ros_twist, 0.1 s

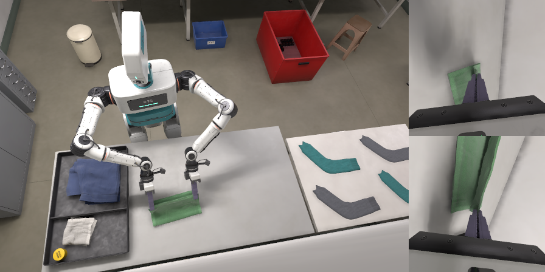R 625 -114 74, 70 -10 -71, 72 6 69, 3. L 633 126 74, 69 -8 -72, 72 4 69, 3. Base. Camera 918 -2 1429, -41 19 -89, 29 95 7

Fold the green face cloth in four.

right_twist: {linear: {x: -0.072, y: 0.010, z: -0.072}, angular: {x: -0.07, y: -0.16, z: 0.08}}
right_gripper: {position: 0.000}
left_twist: {linear: {x: -0.062, y: 0.002, z: -0.059}, angular: {x: 0.00, y: -0.13, z: 0.00}}
left_gripper: {position: 0.000}
cmd_vel: {linear: {x: 0.000, y: 0.000}, angular: {z: 0.00}}
